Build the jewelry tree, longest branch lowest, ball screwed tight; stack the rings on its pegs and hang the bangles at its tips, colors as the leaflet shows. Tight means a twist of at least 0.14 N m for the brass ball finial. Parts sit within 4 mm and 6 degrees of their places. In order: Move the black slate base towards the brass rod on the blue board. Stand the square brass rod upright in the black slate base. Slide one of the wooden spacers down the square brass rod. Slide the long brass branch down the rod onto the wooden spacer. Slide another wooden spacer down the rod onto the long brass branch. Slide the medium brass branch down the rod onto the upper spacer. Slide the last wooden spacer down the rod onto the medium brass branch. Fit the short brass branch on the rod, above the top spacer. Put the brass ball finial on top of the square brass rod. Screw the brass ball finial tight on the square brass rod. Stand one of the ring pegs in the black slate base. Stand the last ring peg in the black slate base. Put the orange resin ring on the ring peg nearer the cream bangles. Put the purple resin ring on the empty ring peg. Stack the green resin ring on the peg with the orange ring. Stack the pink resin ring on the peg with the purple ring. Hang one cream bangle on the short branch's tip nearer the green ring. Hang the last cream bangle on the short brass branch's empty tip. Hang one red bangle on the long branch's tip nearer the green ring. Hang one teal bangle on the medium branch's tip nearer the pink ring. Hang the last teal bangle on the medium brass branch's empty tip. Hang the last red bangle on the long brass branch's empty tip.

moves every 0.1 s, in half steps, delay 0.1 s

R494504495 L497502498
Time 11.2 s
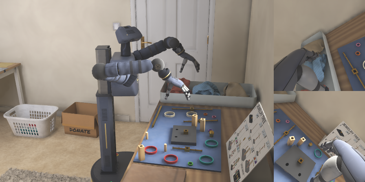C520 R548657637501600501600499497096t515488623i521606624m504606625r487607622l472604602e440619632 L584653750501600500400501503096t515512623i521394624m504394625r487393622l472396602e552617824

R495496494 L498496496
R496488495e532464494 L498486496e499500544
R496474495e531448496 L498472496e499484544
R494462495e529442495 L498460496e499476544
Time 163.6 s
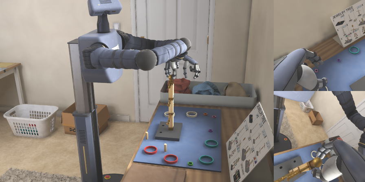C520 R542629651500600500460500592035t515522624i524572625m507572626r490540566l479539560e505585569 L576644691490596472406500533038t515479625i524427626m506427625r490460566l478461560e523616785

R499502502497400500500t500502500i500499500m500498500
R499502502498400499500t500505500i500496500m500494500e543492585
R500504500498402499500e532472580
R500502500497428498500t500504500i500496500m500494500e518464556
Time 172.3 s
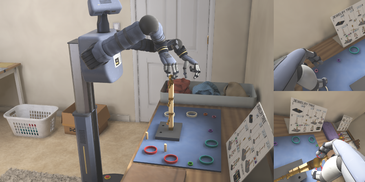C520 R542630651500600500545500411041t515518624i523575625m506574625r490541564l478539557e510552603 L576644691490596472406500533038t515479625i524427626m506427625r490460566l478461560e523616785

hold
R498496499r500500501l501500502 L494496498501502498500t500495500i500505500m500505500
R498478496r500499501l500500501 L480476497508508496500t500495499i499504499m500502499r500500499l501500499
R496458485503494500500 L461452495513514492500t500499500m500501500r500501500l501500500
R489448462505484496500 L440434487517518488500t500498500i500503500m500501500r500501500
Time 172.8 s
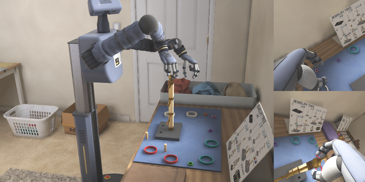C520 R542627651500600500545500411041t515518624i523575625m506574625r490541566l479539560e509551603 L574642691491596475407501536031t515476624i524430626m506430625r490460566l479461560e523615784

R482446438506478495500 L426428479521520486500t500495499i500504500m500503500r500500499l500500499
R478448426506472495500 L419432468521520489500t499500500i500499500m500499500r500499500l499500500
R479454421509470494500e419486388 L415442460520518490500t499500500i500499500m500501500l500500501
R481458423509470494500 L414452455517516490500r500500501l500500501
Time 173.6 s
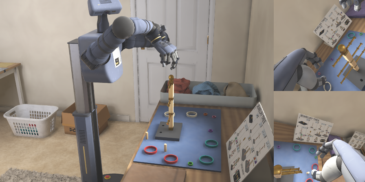C520 R535606624505599512575504434041t515518624i523575625m506574625r490540566l479539560e480549562 L540618677505600500419504559028t515475624i524432626m506432625r490460566l478461560e541601763

R493484472502488497500 L416508432508506496500e532400391
R498494486 L421524432507506498500e514382392
L427538434505506496500e500406384
L433554436505506496500e498450380
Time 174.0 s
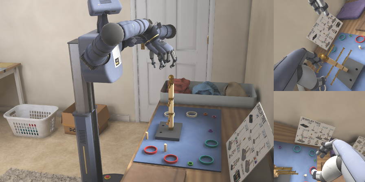C520 R533602617506599514581503442041t515518624i523575625m506574625r490540566l479539560e471553554 L522619662509599506423503563028t514475624i524432626m506432625r490460566l478461560e548581739

L443570442504506498500e487472385
L454584448504506498500e487500398
L465592453504506498500e488528410
L473598459504506498500e490558424
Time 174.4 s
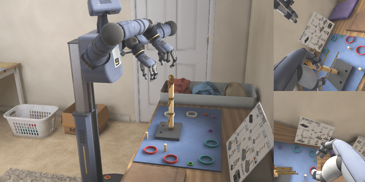C520 R533602617506599514581503441041t515518624i523575625m506574625r490540566l479539560e471552554 L509634649512599510426502567028t515475624i524432626m506432625r490460566l478461560e546575713

L481600466504504498500e495600446
L487604470502504497500e494628468
L492606474502504497500e486634485
L494606475502504497500e480628497
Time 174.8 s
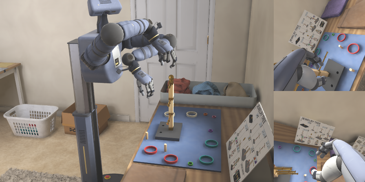C520 R533602617506599514581503441041t515518624i523575625m506574625r490540566l479539560e471552554 L505656641514598513428501569028t515474624i524432626m506432625r490460566l478461560e544596700

L493608477e471626508
L493608477502504497500e462622514
L494604475e457610517
L496594479501502498500e457592517
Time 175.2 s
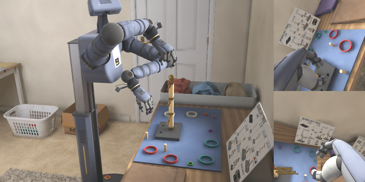C520 R533602617506599514581503441041t515518624i523575625m506574625r490540566l479539560e471552554 L503679635516598515430500571028t515474624i524432626m506432625r490460566l478461560e538624700

L498580486501502498500e460574520
L500562493501502498500e467558523
L504542498e477540520
L503522500e490518513
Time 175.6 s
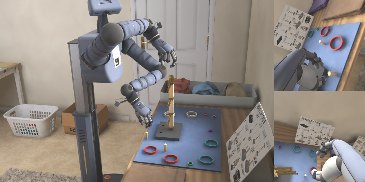C520 R533602617506599514581503441041t515518624i523575625m506574625r490540566l479539560e471552554 L502696632517597517431500573028t515474624i524432626m506432625r490460566l478461560e528641704

Le498504506
hold
hold
L503518502500496500500e490516510
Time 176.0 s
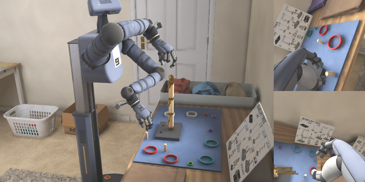C520 R533602617506599514581503441041t515518624i523575625m506574625r490540566l479539560e471552554 L502698632517597517431500573028t515474624i524432626m506432625r490460566l478461560e527644706

L506534505500492500500e477532517
L505544506500492500500
L505546506
L506540505
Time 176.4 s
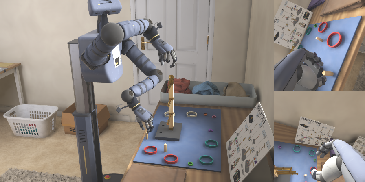C520 R533602617506599514581503441041t515518624i523575625m506574625r490540566l479539560e471552554 L503704632517597517428500569028t515474624i524432626m506432625r490460566l478461560e523649708

L505530504
L502518501
L499508502
hold
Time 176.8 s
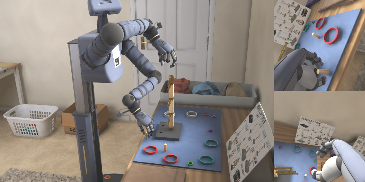C520 R533602617506599514581503441041t515518624i523575625m506574625r490540566l479539560e471552554 L504711633517597517428500569028t515474624i524432626m506432625r490460566l478461560e522651710

Lt500496500i500505500m500504500
Lt500495500
Li500506500m500504500
Lt500496500i500506500m500504500
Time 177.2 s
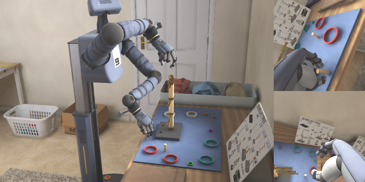C520 R533602617506599514581503441041t515518624i523575625m506574625r490540566l479539560e471552554 L504711633517597517428500569022t515472624i524435626m506435625r490460566l478461560e521651710

Lt500496500i500506500m500504500
Lt500496500i500506500m500504500
Lt500496500i500506500m500505500
Lt500496500i500506500
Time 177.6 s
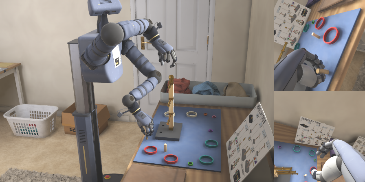C520 R533602617506599514581503441041t515518624i523575625m506574625r490540566l479539560e471552554 L504711633517597517428500569012t515467624i524442626m506439625r490460566l478461560e521651710

Lt500501500i500501499m500505500
Lt501497499i499503499m500501500
Lt501492498i499505498m500502499r500500499l501500499
Lt502487496i499506498m500502498r500500497l501500497
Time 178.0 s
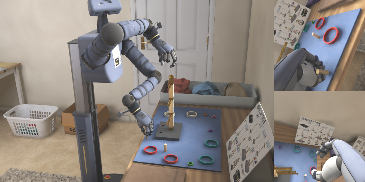C520 R533602617506599514581503441041t515518624i523575625m506574625r490540566l479539560e471552554 L504711633517597517428500569009t514468625i524445626m506443626r490460566l478461560e522651710

Lt501490497
Lr500500497l501500497
Lm500504498r500500497l501500497
Lr500500497
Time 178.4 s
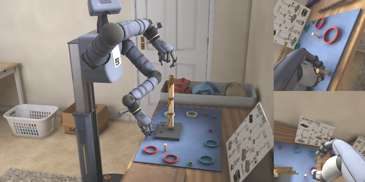C520 R533602617506599514581503441041t515518624i523575625m506574625r490540566l479539560e471552554 L504711633517597517428500569007t514465624i525446626m506442625r490460563l479461557e522651710

hold
L502498501r500500497l500500498
L506476502
L515454506500504500500
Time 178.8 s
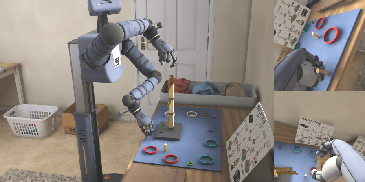C520 R533602617506599514581503441041t515518624i523575625m506574625r490540566l479539560e471552554 L504710633517597517428500569007t514465624i525446626m507442625r490460560l479461554e522651710

L544456521500516500500r500499499l500499499e551458536
L573468536500526500500e566440565
L583484540500528500500t502491497r499499499l500499499e559440578
L573498536500526500500t502490497m499505498r499499499l500499499e544448571
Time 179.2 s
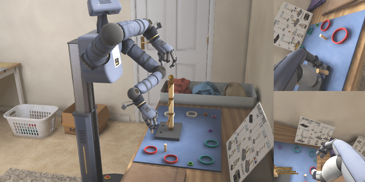C520 R533602617506599514581503441041t515518624i523575625m506574625r490540566l479539560e471552554 L514701638519597516436500577007t514465624i525446626m507442625r491460558l479460553e531643718

L549516525500518500500t502489497i498506498
L526524512500510500500r500499499l500499499
L509518504t502489497m500505498r500499499
hold
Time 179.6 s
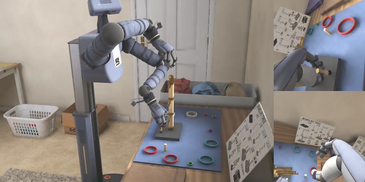C520 R533602617506599514581503441041t515518624i523575625m506574625r490540566l479539560e471552554 L525703643521597513448500585006t515465624i524445626m506442625r490459557l478459552e536637729

Lr500499499
hold
L500504500499500502500
L499504502495500504500
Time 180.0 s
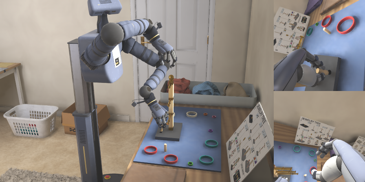C520 R533602617506599514581503441041t515518624i523575625m506574625r490540566l479539560e471552554 L525704643521597513448500585006t515465624i524445626m506442625r490458556l478458551e536637729

L499504502492500504500
L499506502491500506500
L499510502492500504500
L499512502
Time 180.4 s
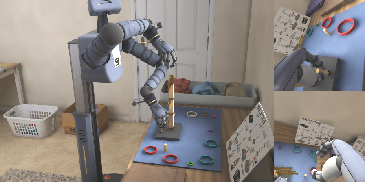C520 R533602617506599514581503441041t515518624i523575625m506574625r490540566l479539560e471552554 L525705643518598508448503585006t515465624i524445626m506442625r490458556l478458551e536637733

L499514502497500500500
L500514500
L500512500
hold
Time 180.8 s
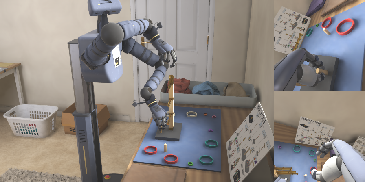C520 R533602617506599514581503441041t515518624i523575625m506574625r490540566l479539560e471552554 L525707644517598505448505585006t515465624i524445626m506442625r490458556l478458551e535639734

L500504500
hold
hold
L500506500
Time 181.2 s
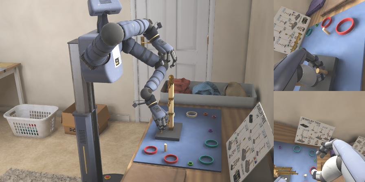C520 R533602617506599514581503441041t515518624i523575625m506574625r490540566l479539560e471552554 L525708644517598505448505585006t515465624i524445626m506442625r490458556l478458551e534639734

L500510500
L500512500
L500512500
hold
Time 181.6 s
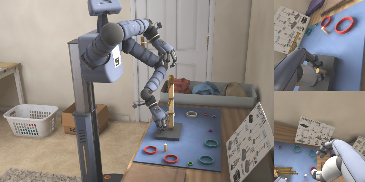C520 R533602617506599514581503441041t515518624i523575625m506574625r490540566l479539560e471552554 L525709644517598505448505585006t515465624i524445626m506442625r490458556l478458551e534640734

hold
R500528497499498502500t500503501i500496500m500496500 Lt501492497i499505498m500504498
R499556492495494504500t500504501m500495500 Lt500497499i500502499m500502499
R498578489492492504500t500504500i500496500m500495500 L500504500t500501500i500499500m500499500
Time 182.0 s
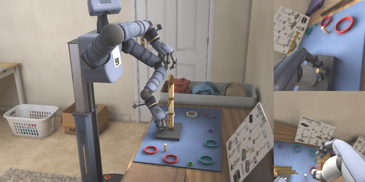C520 R533606617505599513582503442038t515520624i523573625m506572625r490540566l479539560e471553554 L525710644517598505448505585006t514465624i524446626m506442625r490458556l478458551e534640734

R498594486489490504500t500502500i500499500m501500500e516526495 Lt500502500i500497500m500498500
R496602485488490503500t501506499i500498500m500498499r500500499l500500499e520526497 Lt500503500i500496500m500496500
R495602486488490503500t500503500i500498500m500499500r500501500l501500500 Lt500504500i500496500m500496500
R495602486489490504500t500505499i500498500m500496499r500500499 Lt501507500i499489500m500492500r500500503l500501501
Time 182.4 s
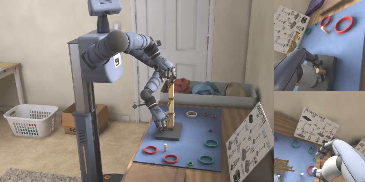C520 R532626613501600505586501448030t515525624i523570625m506569625r490540566l478539559e476560552 L525710644517598505448505585012t514468624i525442625m506439625r490458556l478458551e534640734

R496602485489490504500t499500500m500500501r500500501 L498496499t501505500i499491500m500494500r500501504l501502505
R496602485489490504500t500505499i500497499m500498499r500500499l500500499e528540503 L497476498r500502507l500501504e514482495
R496602485488490503500t500498500i500499500m500501500r500500501l500501500e530538507 L496454502500498500500r500500504l500501503e520472500
R495602486488488503500m500501500l500501500 L493438525498494503500r500500504l500500502e517470528
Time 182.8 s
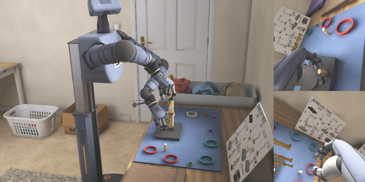C520 R531649610498600496589501455024t515528624i523567625m506567625r490540566l479539559e482570552 L525706643517598505448505585026t515473624i524433626m506433625r490459562l478460555e535639734

R495602486489488504500t500497501i500501501r500500501l500500501e521570499 L495434554495488506500r500500502e511470558
R495602486489490504500e512588494 L498444579493482510500r500500502l500500502e502472584
R495602486488490503500e506588495 L501458591489480512500r500500502e490472603
R495602486488490503500e501586498 L505468596489478512500l500500502e479470614
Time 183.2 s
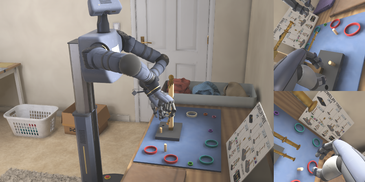C520 R530668606495599488593500462028t515525624i523568626m506568625r490540567l479539560e488585552 L523694654512599503440505580026t515474624i524433626m506432625r490459564l478460557e536633745

R495600486489490504500e500574503 L509472600489476512500r500501501e468462619
R495588486490492503500e495566504 L521478599488476513500l501500501e459452620
R497574488492494501500e493554502 L536482595488478513500e450442615
R497558490496496502500 L548490592488478513500e443436605
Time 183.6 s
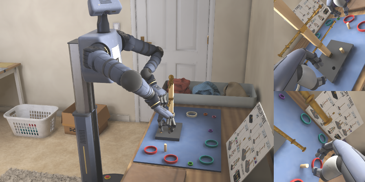C520 R529691603493597478595500470028t515525624i523568626m506568625r490540567l479539560e488603553 L527686678503600493425506566026t515474624i524433626m506432625r490460566l478460559e529626771

R499542494 L558496586489476512500l500501501
R500522497498498499500 L566500582489478512500
L571504579489478512500
L574508574489478512500
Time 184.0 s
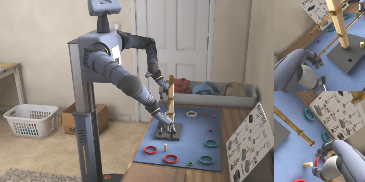C520 R529698601493597476596500471028t515525624i523568626m506568625r490540567l479539560e488609554 L540685696495599484415505552026t515474624i524433626m506432625r490460566l478461560e516613791

L574510568490480510500
R500502500 L570510560491482508500
L563508553492484507500
L550508540494488505500
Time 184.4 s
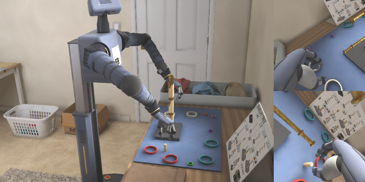C520 R529698601493597476596500471028t515525624i523568626m506568625r490540567l479539560e488609554 L553686709491597476408502540026t515474624i524433626m506432625r490460566l478461560e509606798

L535508529495492504500
L518504516
hold
hold
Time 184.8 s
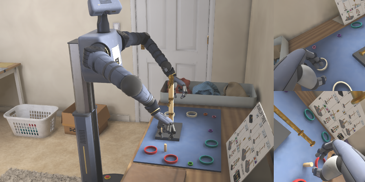C520 R529698601493597476596500471028t515525624i523568626m506568625r490540567l479539560e488609554 L562687715490595472406500534026t515474624i524433626m506432625r490460566l478461560e508604799

L498504499
R500504500
R498514499502492501500e483508490
R498526496502484501500e474518488
R496538492500482500500
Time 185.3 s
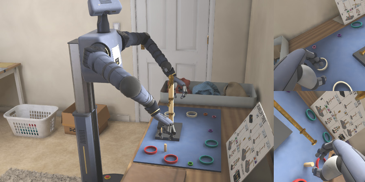C520 R529700601493597477597501476028t515525624i523568626m506568625r490540567l479539560e487610554 L561687716490595472406500534026t515474624i524433626m506432625r490460566l478461560e508605799

R496544492501484498500
R498544493e482524497
R499538494500498500500e478530496
R498524496
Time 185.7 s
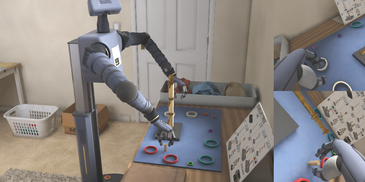C520 R528709600496597476599501484028t515525624i523568626m506568625r490540567l479539560e483615553 L561687715490595472406500534026t515474624i524433626m506432625r490460566l478461560e508605799

hold
hold
Rt500505500i500495500m500496500
Rt500506500i500494500
Ri500494500m500495500
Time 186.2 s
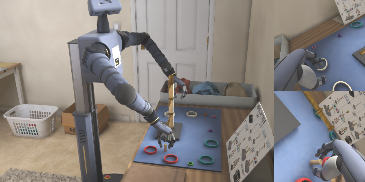C520 R528711599496597476599501484026t515526625i523567626m506568625r490540567l479539560e481618553 L561687715490595472406500534026t515474624i524433626m506432625r490460566l478461560e508605799

Rt500505500i500494500m500495500
Rt500504500i500494500m500495500
Rt500504500i500494500m500495500
Rt500505500i500493500m500495500
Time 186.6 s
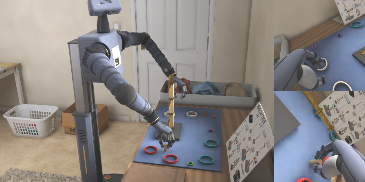C520 R528711599496597476599500484012t515533625i524559626m506561625r490540567l479539560e481618553 L561687715490595472406500534026t515474624i524433626m506432625r490460566l478461560e508605799

Rt500500499i500498499m500495500
Rt500502499i500497499m500499500
Rt501508498i499496498m500499499r500500499l500500499
Rt501513497i499494498m500498498r500500497l501500497
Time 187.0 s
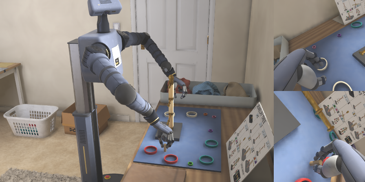C520 R528711599496597476599500484009t515532625i524556626m506557626r490540567l479539560e481618553 L561687715490595472406500534026t515474624i524433626m506432625r490460566l478461560e508605799

Rt501511497i499495498
Rt501509497m500496498r500500497l501500497
Rm499495498r500500497l501500497
Ri498494499r500500497
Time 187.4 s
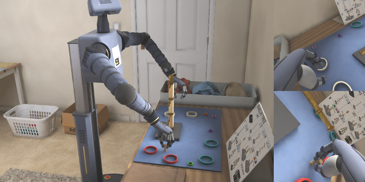C520 R528711599496597476599500484007t515535624i524555626m507559625r490540564l479539557e481618553 L561687715490595472406500534026t515474624i524433626m506432625r490460566l478461560e508605799

hold
Rt502509498r500500497l500500498
R500498500i499495498l500500498
R498478503500498500500t502510497r500501497
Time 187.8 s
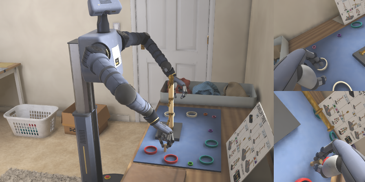C520 R528711599496597476599500484006t514535624i524555626m506558625r490540560l479539554e481618553 L561687715490595472406500534026t515474624i524433626m506432625r490460566l478461560e508605799

R489458512500496500500l500501498
R467460537500490500500i499494498
R444472563500484500500r499501499e508500503
R432486576500480500500t501511497m500495498r499501499l500501499e518514516 Le503490500
